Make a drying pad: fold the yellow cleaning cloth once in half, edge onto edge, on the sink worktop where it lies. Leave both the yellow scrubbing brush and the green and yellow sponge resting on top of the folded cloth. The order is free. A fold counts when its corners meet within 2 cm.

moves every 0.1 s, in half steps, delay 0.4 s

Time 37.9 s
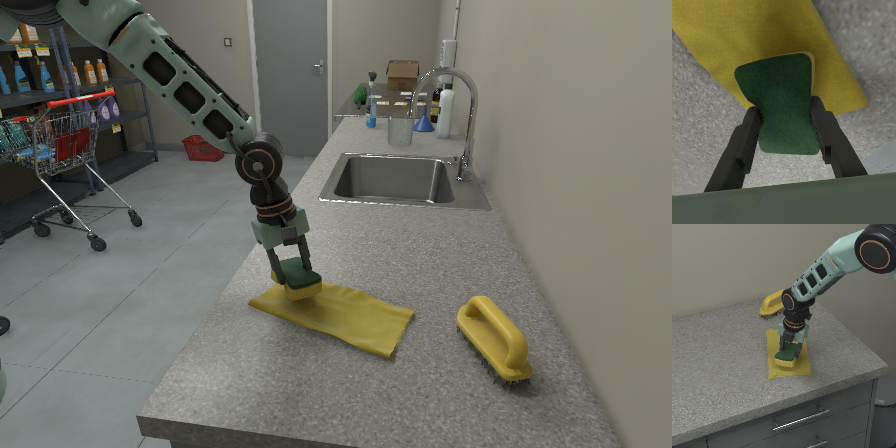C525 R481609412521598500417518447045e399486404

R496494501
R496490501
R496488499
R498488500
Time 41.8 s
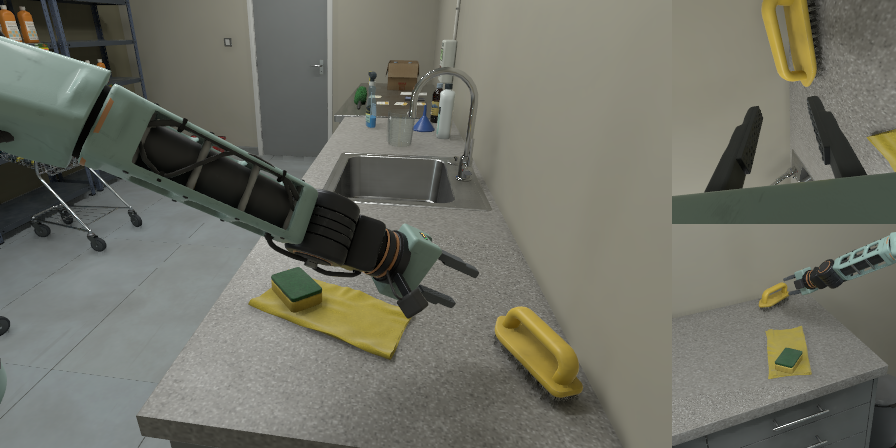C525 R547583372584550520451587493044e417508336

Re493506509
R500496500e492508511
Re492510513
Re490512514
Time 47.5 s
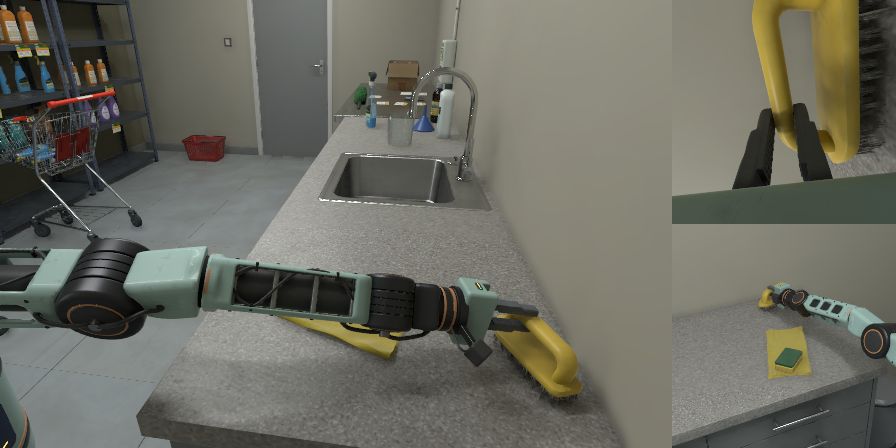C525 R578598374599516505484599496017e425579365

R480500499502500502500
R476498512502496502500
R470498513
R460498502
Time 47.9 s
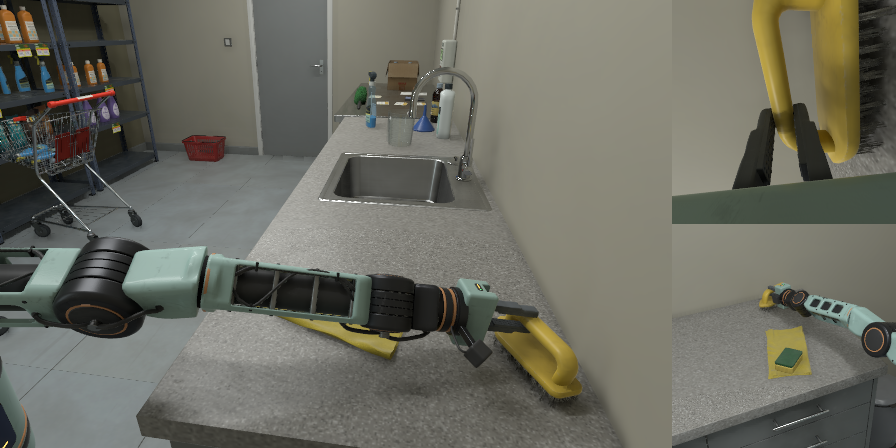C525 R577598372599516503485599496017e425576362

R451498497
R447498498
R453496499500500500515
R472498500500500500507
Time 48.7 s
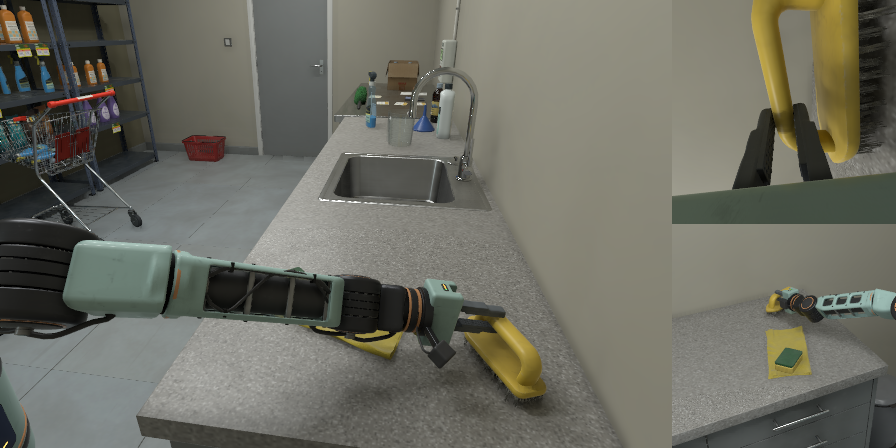C525 R564598373599516505484599496017e420558341

R498498500500500500516
hold
R496498501
hold
hold
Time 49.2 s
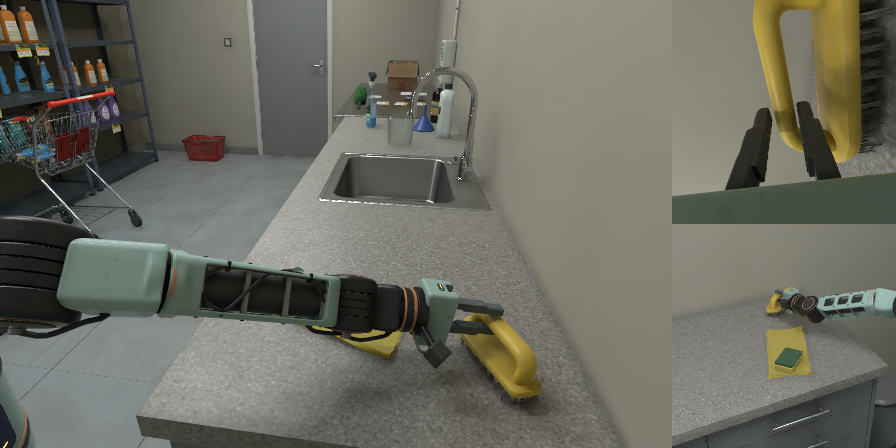C525 R564598373599516505484599496024e420558341

hold
hold
hold
R503506491498500514504
R506510485496500527503
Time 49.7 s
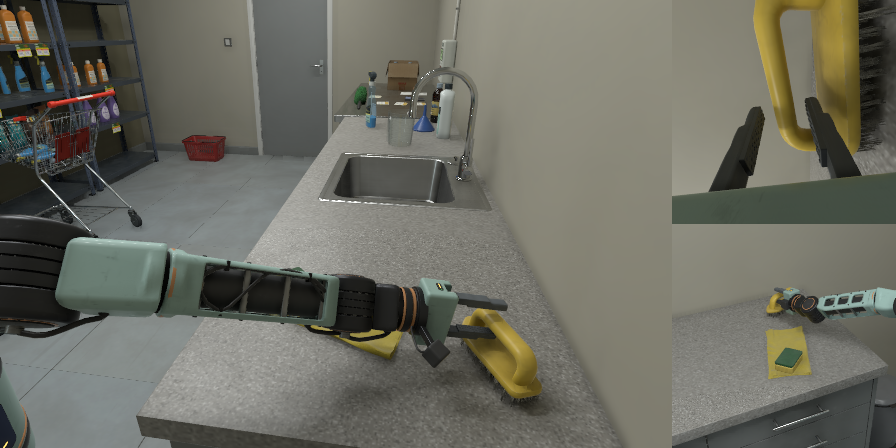C525 R564598373599516505484599496040e420558340

R506506487494500527500
R503502491495500521500
R501500494498500512500
R501502494498500512500
R499510494498500512500
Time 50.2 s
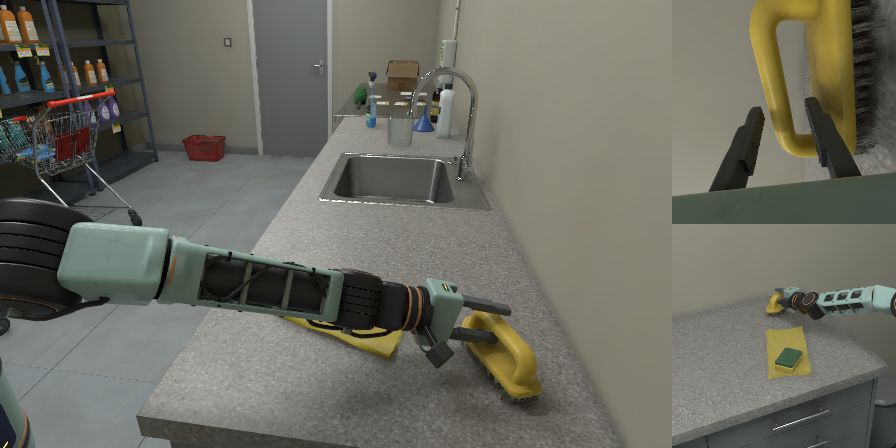C525 R565600371596528504472596494044e420553346

R501506496498500510500
R499500496499500508500
R500512490500500510500
R500516488498500512500
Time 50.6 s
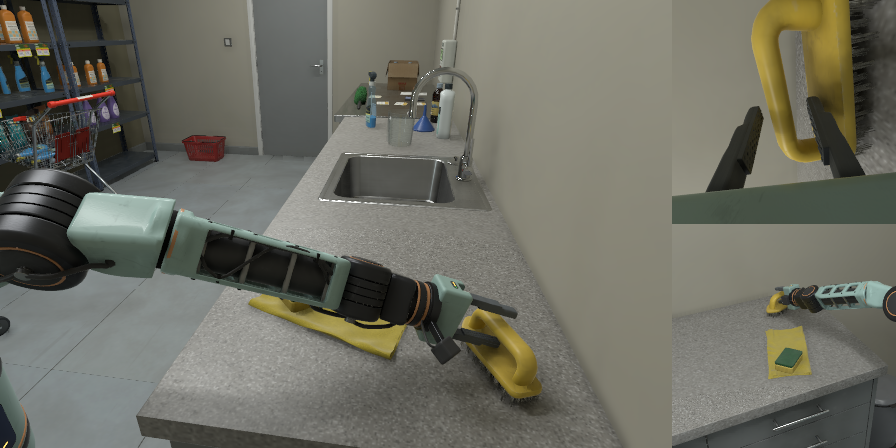C525 R565600370593536504465593492043e420550354

R501504494498500510500e502516589
R502494502497500509500
R504492499497500509500
R504494497497500509500
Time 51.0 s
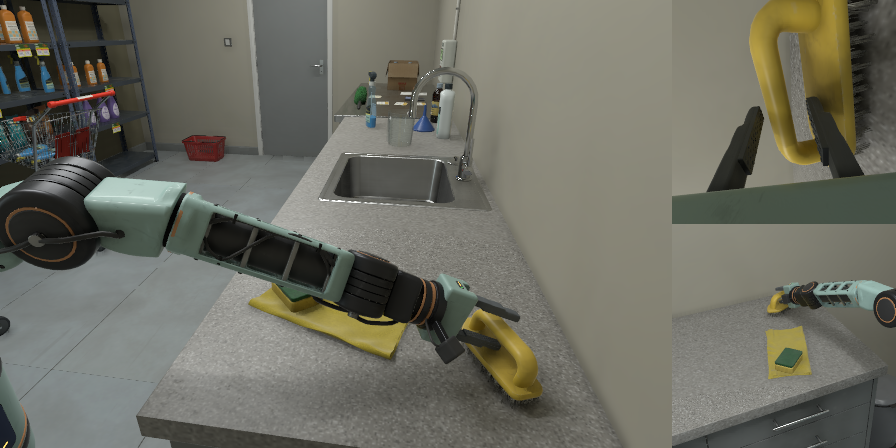C525 R565601369592540504460591492041e420549364

R501498494498500510500
R501504492497500517500
R502504488495500523500
R501506492495502519500
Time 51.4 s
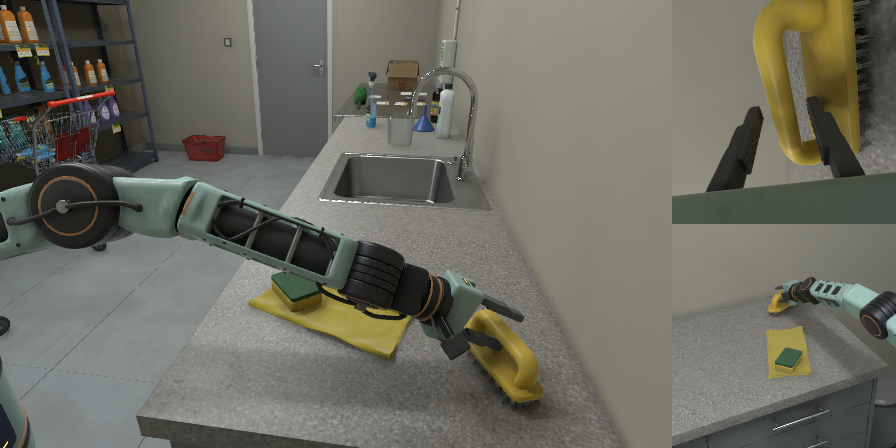C525 R566600368589545504455589491043e420553374

hold
hold
R500498500500500500500
hold
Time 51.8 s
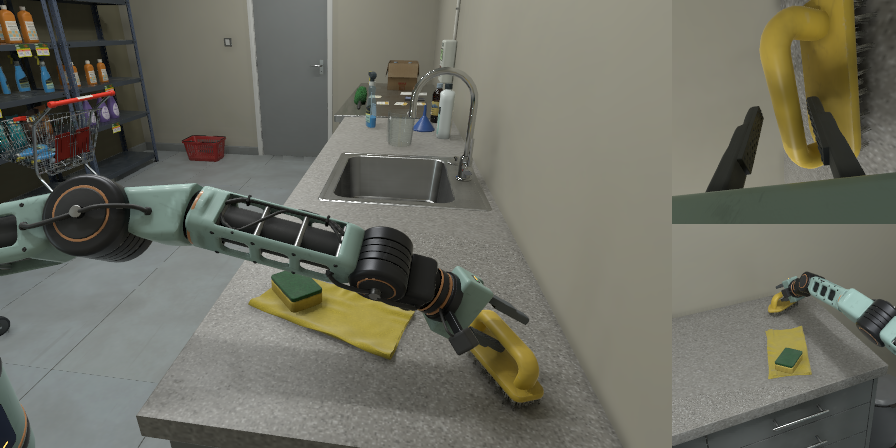C525 R567601367584555503446583489043e422561374

hold
R500498500500500500485
R500500500500500500466
R502500500
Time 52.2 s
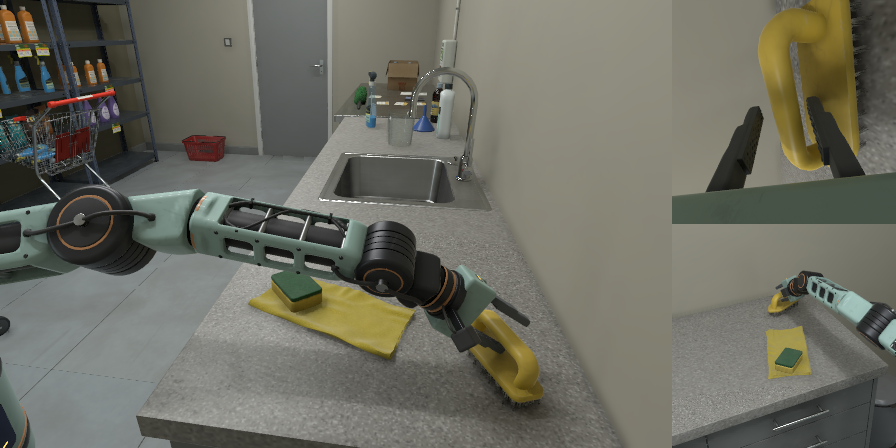C525 R566601367583556502445582489043e422562373

hold
R502500500
hold
hold
R500500500
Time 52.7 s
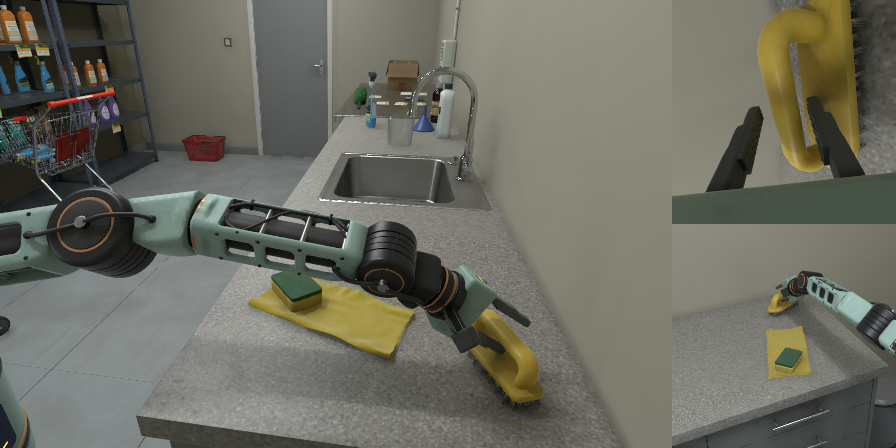C525 R567601367583556502445582489023e423563373

R500500500
R500496500
R492478501500496500500
R481456507502494500500
R464430516500490500500
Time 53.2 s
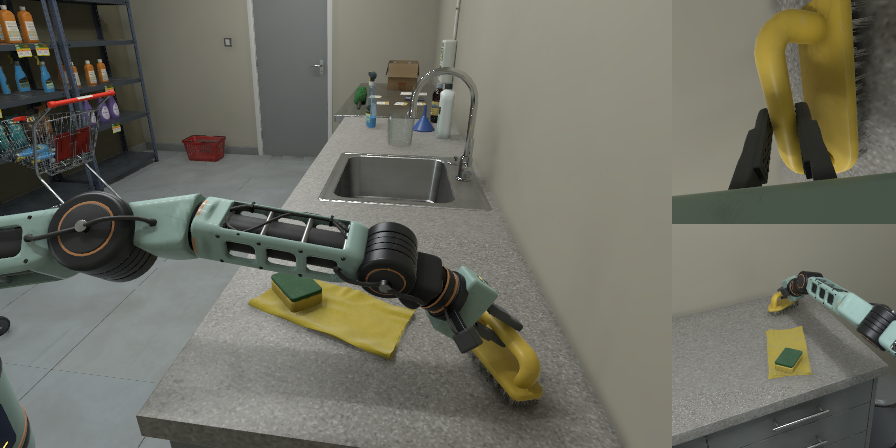C525 R567601367583556502445583488021e423564372

R449424524500486502500
R434440534500472502500e453372513
R422458546500458502500
R408476561500446500500
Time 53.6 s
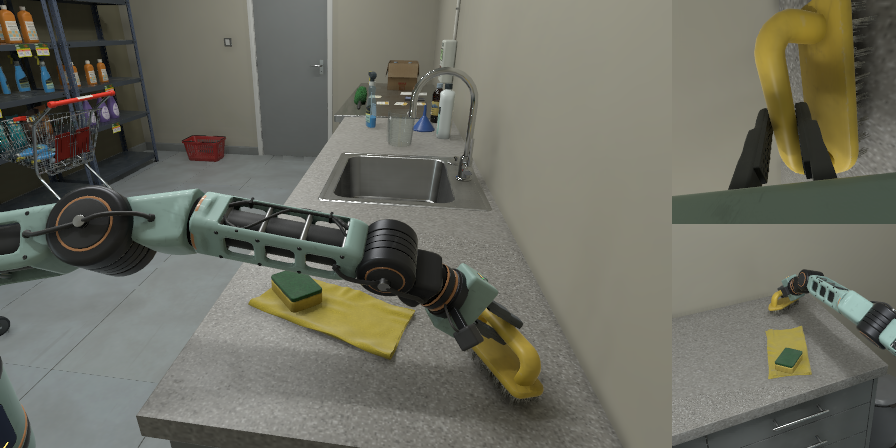C525 R565597367583556504445583488021e421555375

R389484578500434500500
R368490589500426500500
R359494593500420500500e453424457
R364500588500424502500
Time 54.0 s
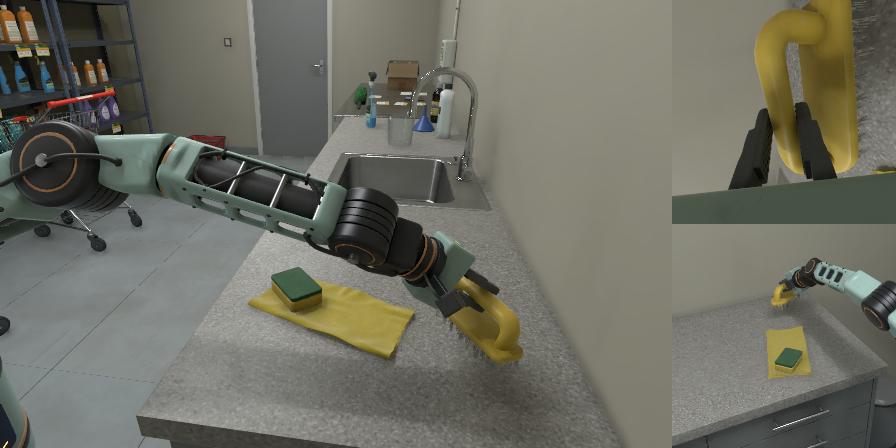C525 R552587375580556522449582476021e413533374

R383512571500436502500
R409522553502452502500
R436532534502468502500
R459532521500482502500
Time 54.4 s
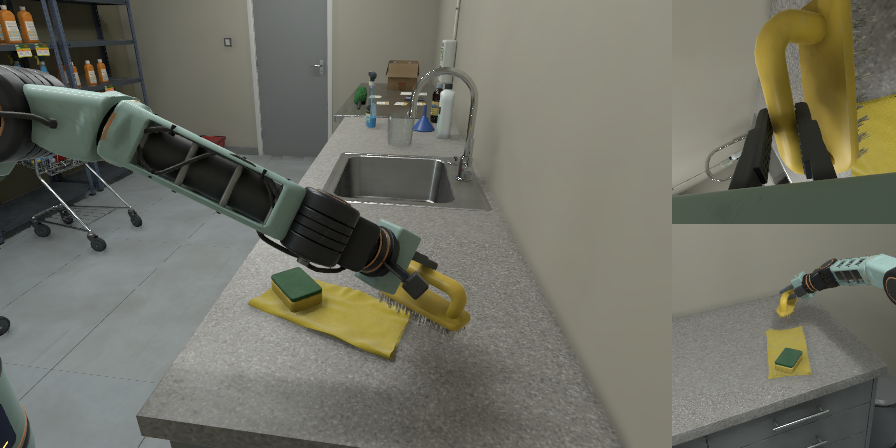C525 R529586390563556554465582456021e404518367

R479522509
hold
hold
hold
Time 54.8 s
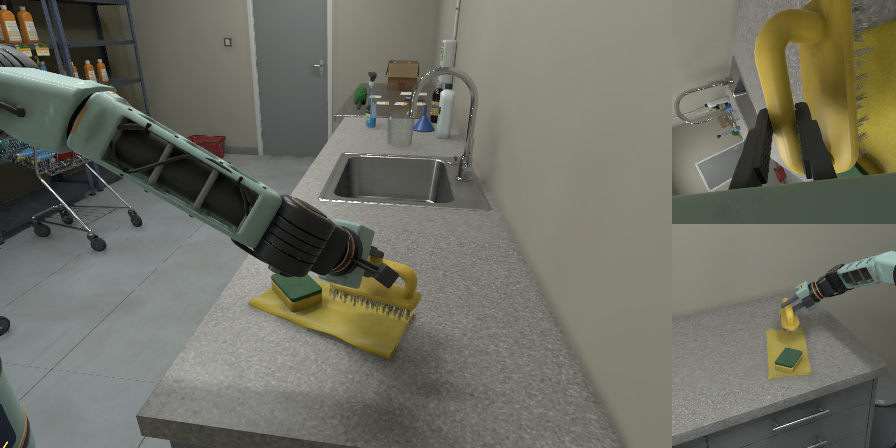C525 R516591398549556567475582449021e402516364

hold
R498510500
R496522501
R494532503
R494534503
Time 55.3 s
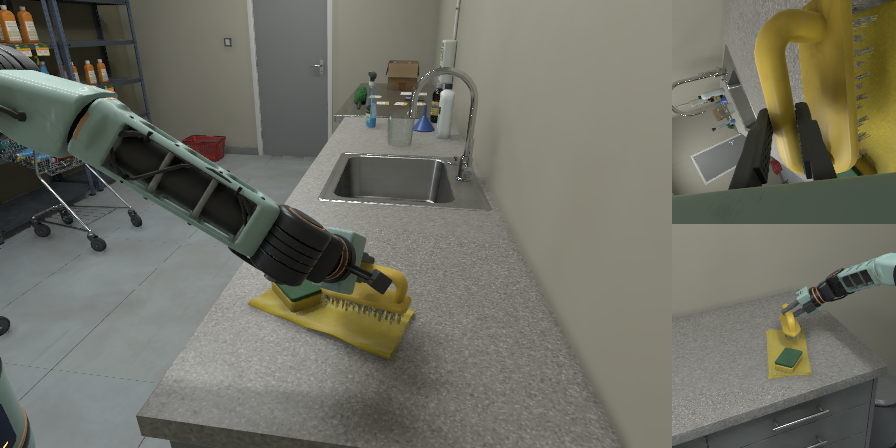C525 R515592398548556567475582449021e402516364

R492532503
R494528503500498500514
R494518499500498498505
R495506497500500500523
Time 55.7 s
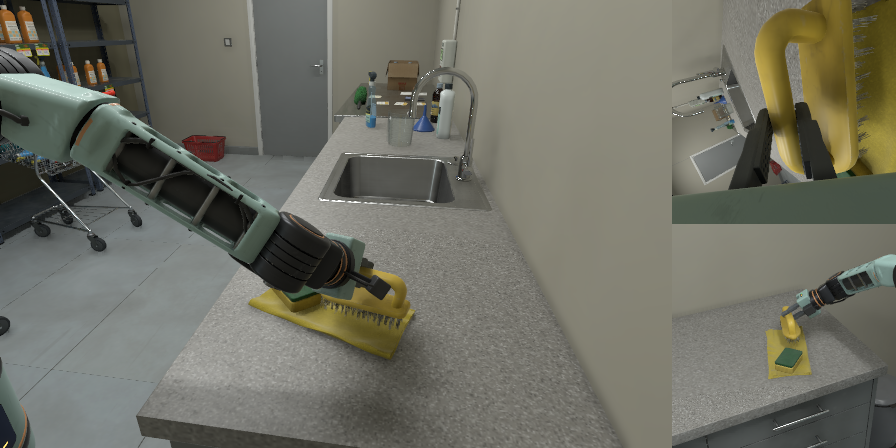C525 R515596399548557567475582449021e403517364

R495498495
R495494495
R495492493500500500500
R493490493
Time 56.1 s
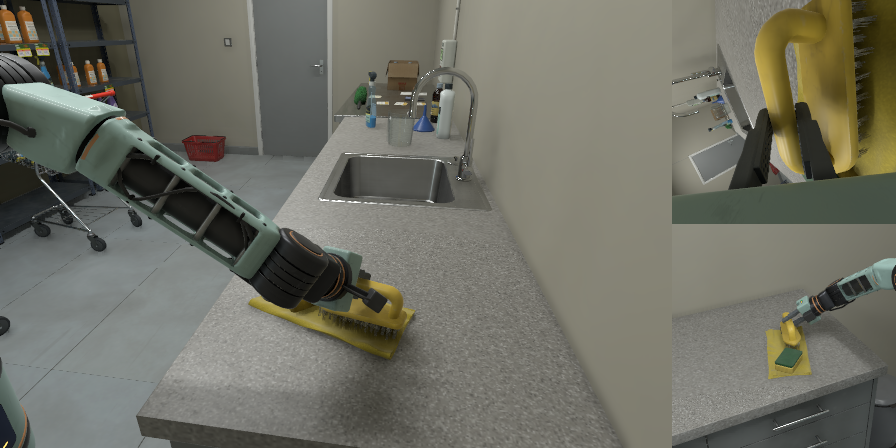C525 R514601399548556568476582449021e404518363

hold
R498496498
hold
R500500498
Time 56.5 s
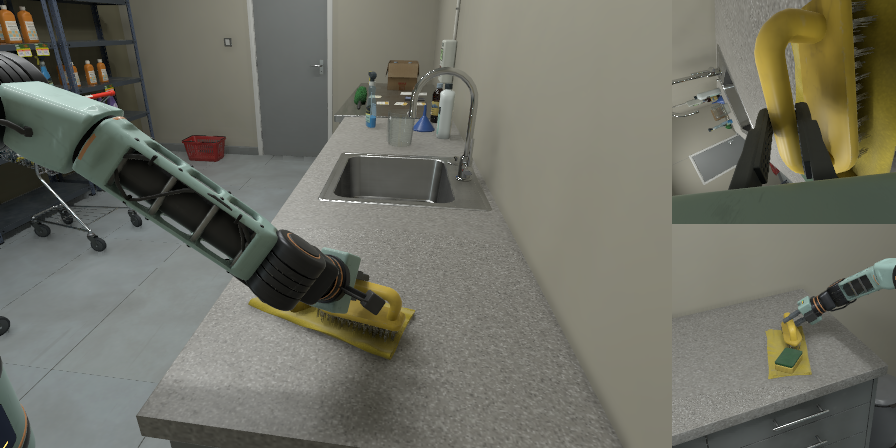C525 R513600398548556567475582449022e403517363

hold
hold
hold
R490484487
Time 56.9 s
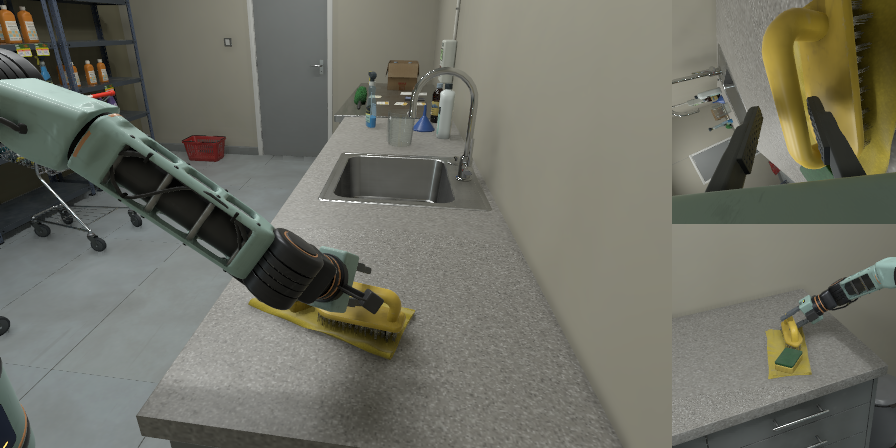C525 R513600397548556568475582449044e403517363

R478466473500500500504
R465444459e464456491
R455434454500500500516e454448491
R447422460
R440412465500500500514
R437406471
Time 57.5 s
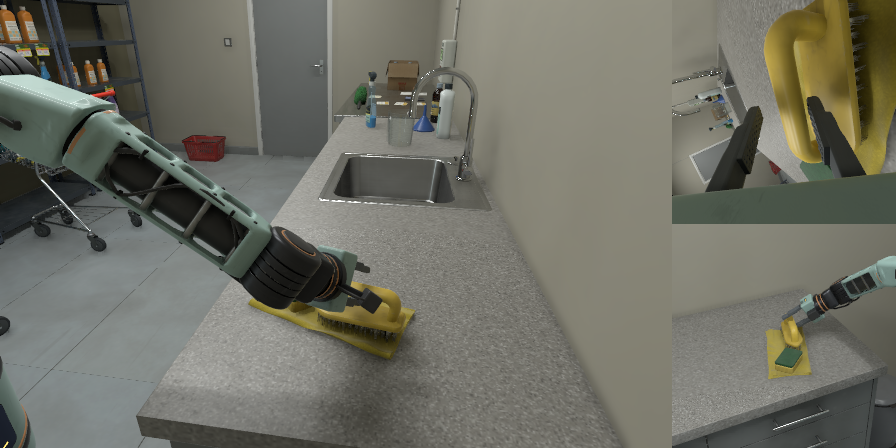C525 R510596394548556568475582449044e400513361

R436408478500498500507
R447424484
R460442488
R477468493
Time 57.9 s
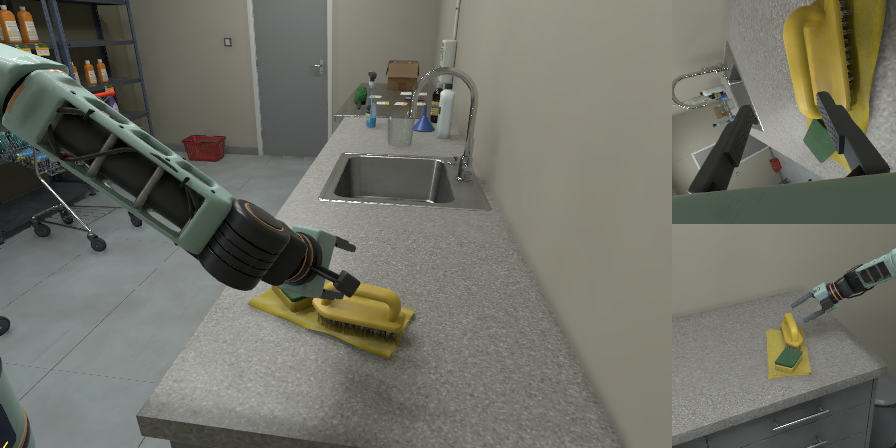C525 R501583387548556567475582449074e389502360

hold
hold
hold
hold
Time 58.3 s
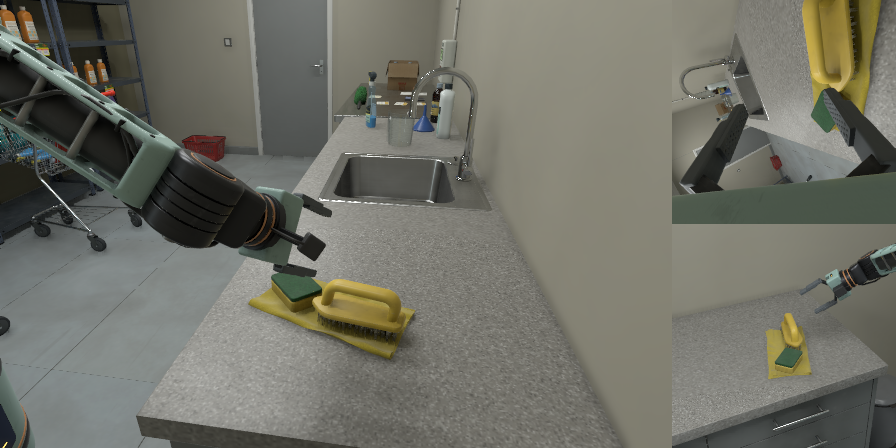C525 R492570385548556568476582449080e379495359

hold
hold
hold
hold
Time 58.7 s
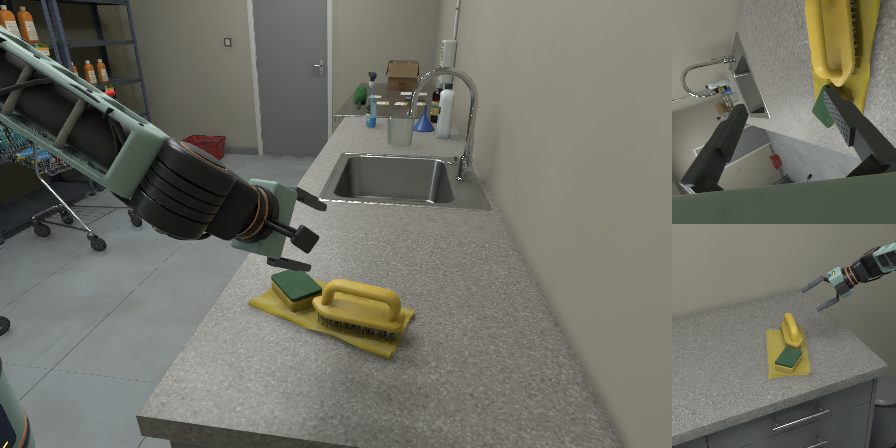C525 R492569384548556568476582449080e379495359

hold
hold
hold
hold
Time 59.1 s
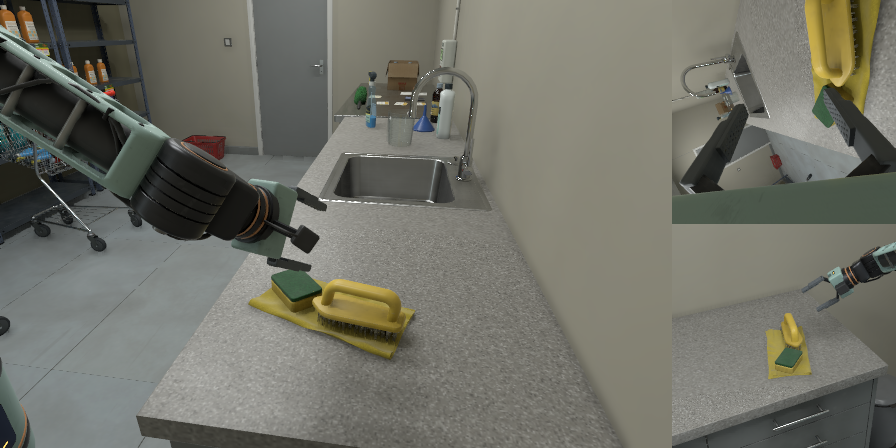C525 R492569384548556568476582449080e379495359

hold
hold
hold
hold
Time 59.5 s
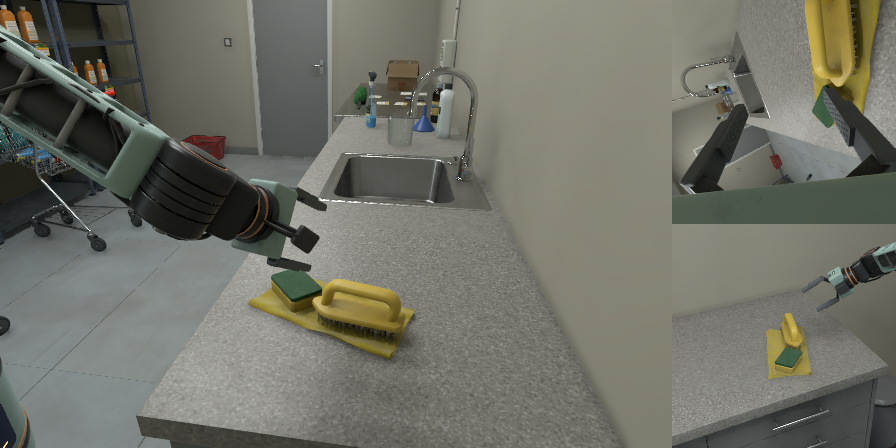C525 R492569384548556568476582449080e379495359

done
